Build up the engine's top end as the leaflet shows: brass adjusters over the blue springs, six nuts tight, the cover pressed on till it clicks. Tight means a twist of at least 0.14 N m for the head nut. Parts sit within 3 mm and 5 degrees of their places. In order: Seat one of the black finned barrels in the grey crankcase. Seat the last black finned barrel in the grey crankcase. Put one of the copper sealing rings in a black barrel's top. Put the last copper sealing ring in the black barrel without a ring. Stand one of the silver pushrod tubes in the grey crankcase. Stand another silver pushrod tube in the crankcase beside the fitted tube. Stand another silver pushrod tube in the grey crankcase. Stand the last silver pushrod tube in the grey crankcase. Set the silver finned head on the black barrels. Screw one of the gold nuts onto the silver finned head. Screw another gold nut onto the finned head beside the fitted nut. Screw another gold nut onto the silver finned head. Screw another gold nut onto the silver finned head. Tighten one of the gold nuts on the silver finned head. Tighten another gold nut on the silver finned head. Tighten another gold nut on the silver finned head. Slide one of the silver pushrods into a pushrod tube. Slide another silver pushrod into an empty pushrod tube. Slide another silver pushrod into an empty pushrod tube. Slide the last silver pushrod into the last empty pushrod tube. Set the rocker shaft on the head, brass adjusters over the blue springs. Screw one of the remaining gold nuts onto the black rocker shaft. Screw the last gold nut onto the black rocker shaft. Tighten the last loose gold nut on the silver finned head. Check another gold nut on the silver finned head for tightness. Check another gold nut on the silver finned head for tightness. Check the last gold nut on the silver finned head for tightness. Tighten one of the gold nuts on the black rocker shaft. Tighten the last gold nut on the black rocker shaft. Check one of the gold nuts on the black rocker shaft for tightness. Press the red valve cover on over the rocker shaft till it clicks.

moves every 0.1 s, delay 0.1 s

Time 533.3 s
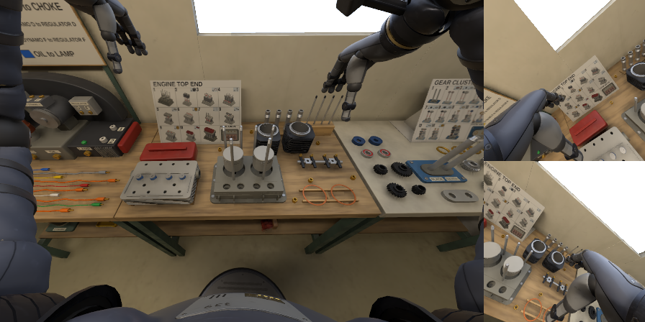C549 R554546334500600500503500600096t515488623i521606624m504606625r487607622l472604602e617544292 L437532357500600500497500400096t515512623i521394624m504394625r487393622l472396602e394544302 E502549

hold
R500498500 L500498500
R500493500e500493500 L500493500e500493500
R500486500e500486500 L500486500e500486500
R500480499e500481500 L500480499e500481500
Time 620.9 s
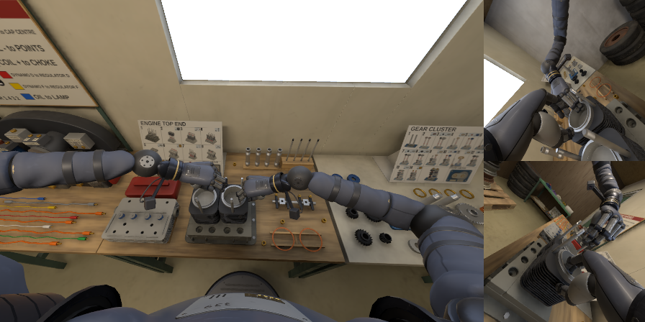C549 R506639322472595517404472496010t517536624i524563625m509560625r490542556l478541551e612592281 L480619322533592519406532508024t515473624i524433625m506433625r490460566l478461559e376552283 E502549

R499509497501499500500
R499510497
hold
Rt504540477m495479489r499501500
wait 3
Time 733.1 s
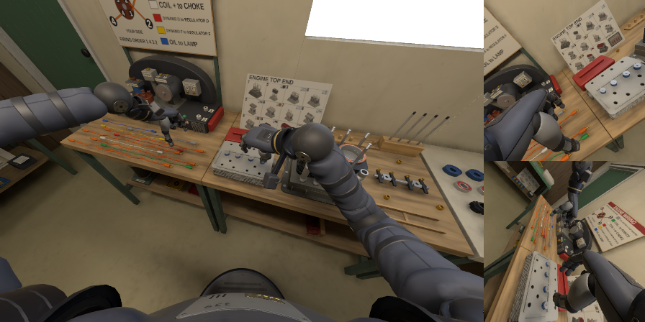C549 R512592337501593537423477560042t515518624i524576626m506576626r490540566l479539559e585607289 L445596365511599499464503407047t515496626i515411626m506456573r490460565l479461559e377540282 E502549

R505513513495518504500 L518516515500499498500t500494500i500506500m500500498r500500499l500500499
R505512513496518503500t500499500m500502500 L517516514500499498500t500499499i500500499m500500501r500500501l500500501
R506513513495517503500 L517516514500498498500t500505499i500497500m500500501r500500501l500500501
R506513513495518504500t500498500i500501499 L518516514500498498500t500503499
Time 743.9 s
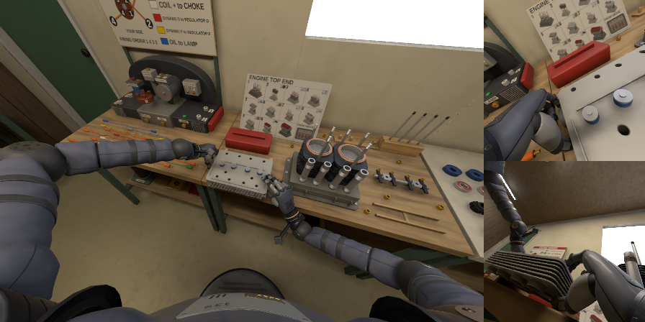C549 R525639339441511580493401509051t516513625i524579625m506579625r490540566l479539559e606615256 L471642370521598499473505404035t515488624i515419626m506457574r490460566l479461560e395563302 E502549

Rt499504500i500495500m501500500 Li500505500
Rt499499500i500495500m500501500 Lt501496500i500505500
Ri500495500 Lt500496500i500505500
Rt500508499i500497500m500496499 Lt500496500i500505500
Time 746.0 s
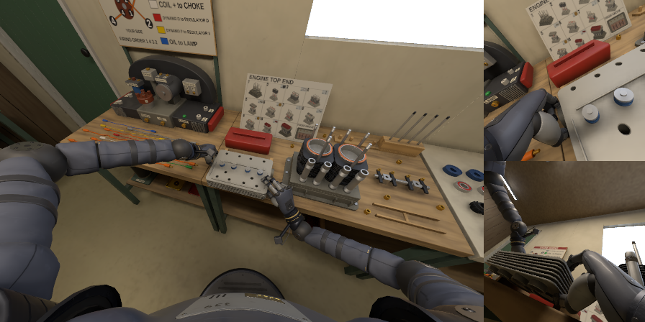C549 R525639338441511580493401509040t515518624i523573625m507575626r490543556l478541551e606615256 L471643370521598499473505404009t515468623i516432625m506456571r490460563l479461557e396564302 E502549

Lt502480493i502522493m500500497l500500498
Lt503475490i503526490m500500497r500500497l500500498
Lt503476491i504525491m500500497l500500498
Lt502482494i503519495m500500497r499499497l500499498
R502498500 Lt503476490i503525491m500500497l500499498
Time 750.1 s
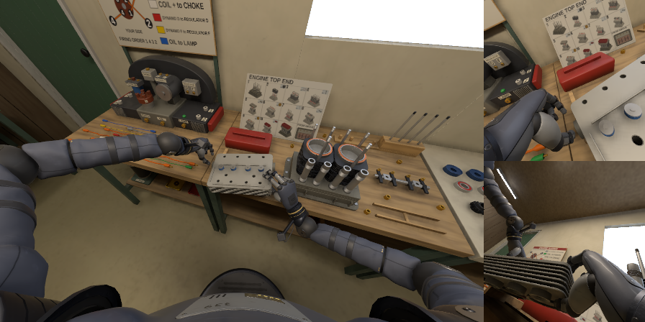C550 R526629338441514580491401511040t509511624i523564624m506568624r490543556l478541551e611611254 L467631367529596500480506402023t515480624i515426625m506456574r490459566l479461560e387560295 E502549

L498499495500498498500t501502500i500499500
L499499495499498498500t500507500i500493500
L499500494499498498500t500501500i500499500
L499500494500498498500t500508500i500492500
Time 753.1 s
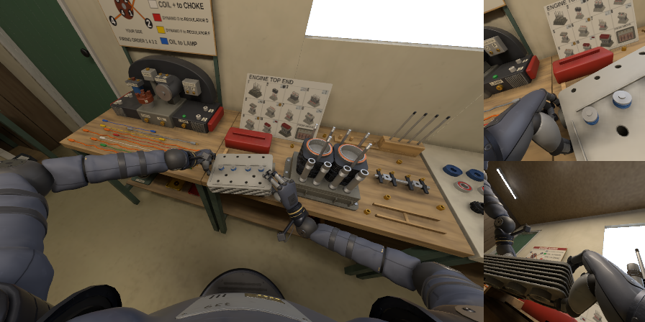C550 R526629338441514580491401511040t509511624i523564624m506567624r490543556l478541551e611611254 L471642362535594501487506401043t514493624i515414625m506456574r490459566l479461560e388569294 E502549

hold
Lt501495500i500504500
hold
Lt502495500i501504500
Lt502495500i501505500
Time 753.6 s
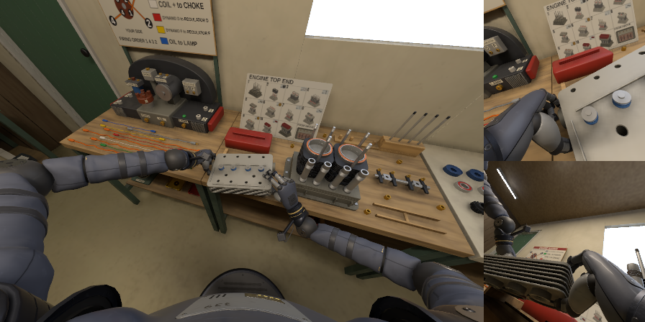C550 R526629338441514580491401511040t509511624i523564624m506567624r490543556l478541551e611611254 L471642362535594501487506401038t513489624i514417625m506456574r490459566l479461560e389569294 E502549

hold
Lt501496500i500505500
Lt501496500i500505500
Li500505500
Lt502496500i501505500
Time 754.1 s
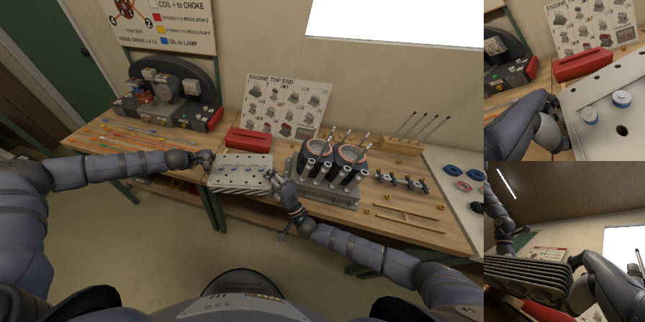C550 R526629338441514580491401511040t509511624i523564624m506567624r490543556l478541551e611611254 L471642362535594501487506401031t513485624i514421625m506456574r490459566l479461560e389569294 E502549

Li501506500
Lt502496501i501506500
Li500506500
Lt501496500i500501500
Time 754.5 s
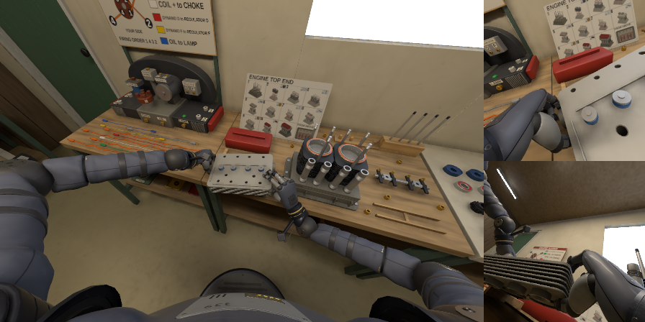C550 R526629338441514580491401511040t509511624i523564624m506567624r490543556l478541551e611611254 L471642362535594501487506401026t514482624i515426626m506456574r490459566l479461560e389569294 E502549

Lt501494500
hold
Lt502495500
Lt502494500
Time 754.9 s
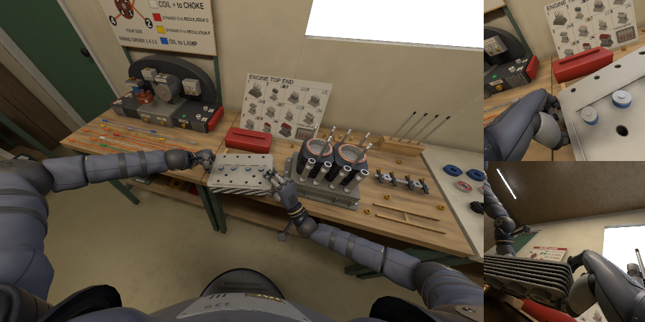C550 R526629338441514580491401511040t509511624i523564624m506567624r490543556l478541551e611611254 L471642362535594501487506401021t513477625i515426626m507456574r490459566l479461560e389569294 E502549

hold
Lt501494500
Lt501494500
Lt501494500
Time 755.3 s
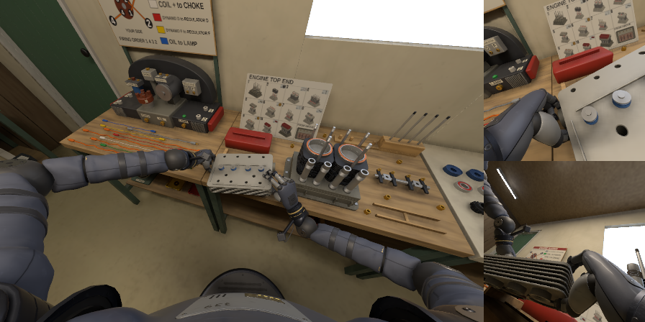C550 R526629338441514580491401511040t509511624i523564624m506567624r490543556l478541551e611611254 L471642362535594501487506401017t513473625i515426626m507456574r490459566l479461560e389569294 E502549

Lt502497499i501504499
Lt503481494i503520495m500500498r500500498l500500499
Lt505466485i505536487m500500497r500500497l501500497
Lt507456476i507544479m500500497r500500497
L503498499501501499500t504458477m500500497r500500497l501499497
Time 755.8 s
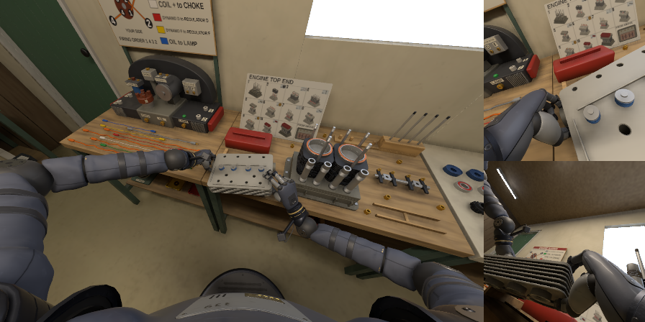C550 R526629338441514580491401511040t509511624i523564624m506567624r490543556l478541551e612611254 L470642362534594501488505401012t519469624i523428626m507456572r490460564l479461558e389569294 E502549

L505497499m500500497r500500497
Lt505461479i504532484m500500497r500500497l500500498
Lt504463480i504528487m500500497r500500497l500500498
hold
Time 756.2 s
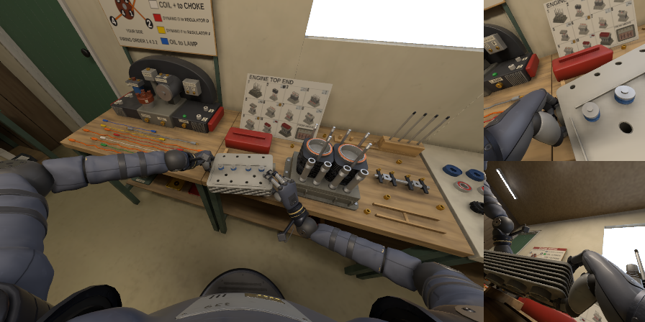C549 R526629338441513580492401510040t511510624i523564624m506567624r490543556l478541551e612611255 L470643361535594500487505401002t516465622i516440622m507456568r490460560l479460555e389569294 E502549

Lt505463480m500500497r500499497l500499498
hold
Li505529486m500500497l500499498
Lm500499498r499499499
hold
L502493504502501500500
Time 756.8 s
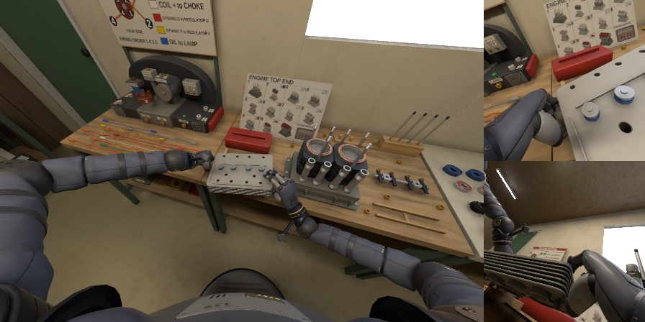C549 R526629338441513580492401510040t511510624i523564624m506567624r490543556l478541551e612611255 L470643361535594500487505401003t515465623i516439622m507455563r490458557l478459551e388569294 E502549

R499496500 L503488505502502502500m500500499r500499499l500499499
R499495500 L503483506502504503500
L504479507503505503500
R498495499 L505475510503505503500t506462479i506531484
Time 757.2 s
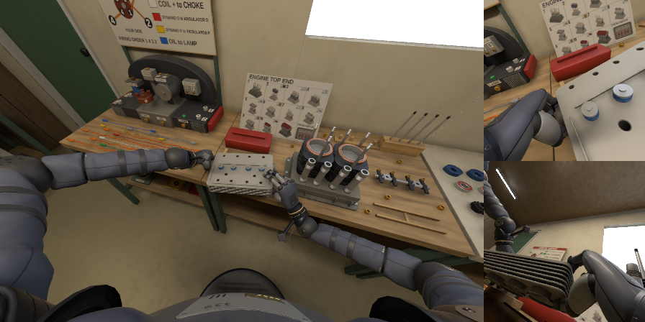C550 R526629338441513580492401511040t511510624i523564624m506567624r490543556l478541551e612611254 L470642361532595498483504401004t515466623i516439622m507455562r490457556l478458551e389567295 E502549

L507477510502505503500
R499495498501500500500m500489495 L507480509502505503500
L507475509502505504500
L506476507502504503500
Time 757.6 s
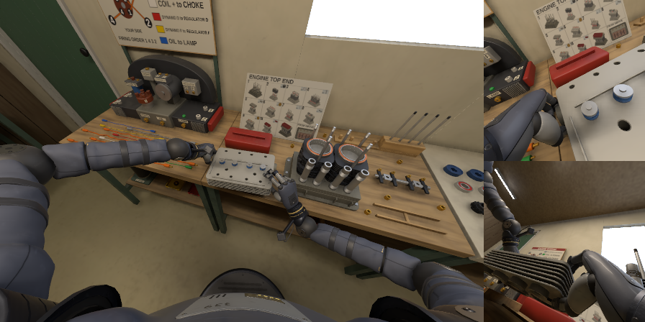C550 R526628338441512580493401510040t514510624i523565624m506565623r490543556l478541551e611611254 L472637366526596497477504403001t515463622i516439622m507455562r490457556l478458550e391562298 E502549

L504482503
Rt503553482m500490496
hold
hold
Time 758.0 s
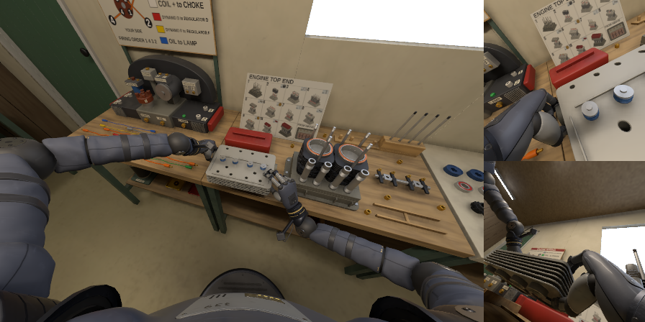C550 R526628338442511580494401509040t515510624i523565624m506565622r490543556l478541551e611611254 L472635367524597497475503403001t515463622i516439622m507455562r490457556l478458550e393560300 E502549

hold
E498499
E481492
L503488499501501499500 E453480
Rt502553482m500491497 E425468
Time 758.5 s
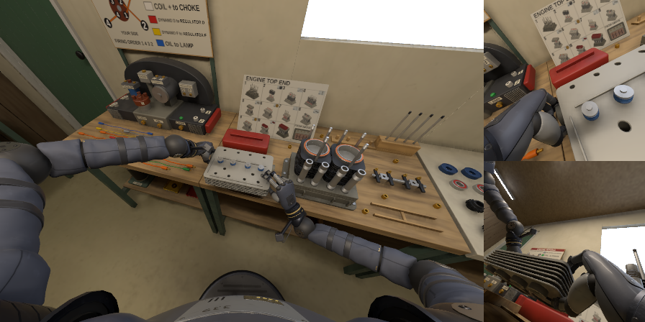C549 R522628339439511578494401509040t515510624i523565624m506565622r490543556l478541551e610612258 L467635366524597498479503402001t515463622i516438622m507455562r490457556l478458550e391560295 E500549

L503487500 E412463
E422467
E449478
hold
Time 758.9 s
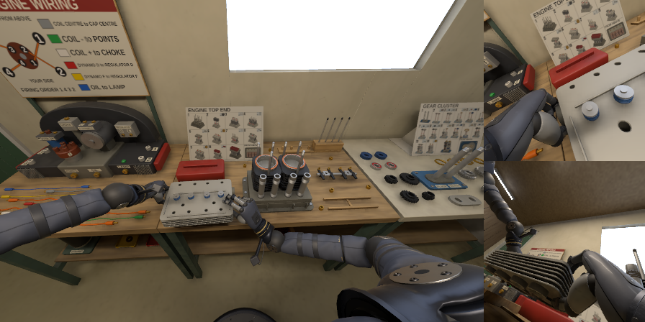C540 R484631337416511553491401506040t514510624i523565624m506565622r490543556l478541551e595615291 L424638345523597506512503401001t515463622i516439622m507455562r490457556l478458550e375563253 E480540

hold
hold
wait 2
Rt501553482
hold
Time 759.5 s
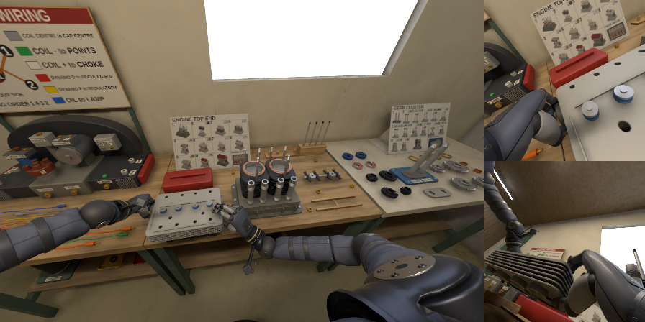C539 R478631336413511548491401506040t514510624i523565624m506565622r490543556l478541551e591615295 L417638340523597507518503402001t515463622i516439622m507455562r490457556l478458550e374563245 E477539

Re502504492
Re502509483
Re501510480
Re500510481
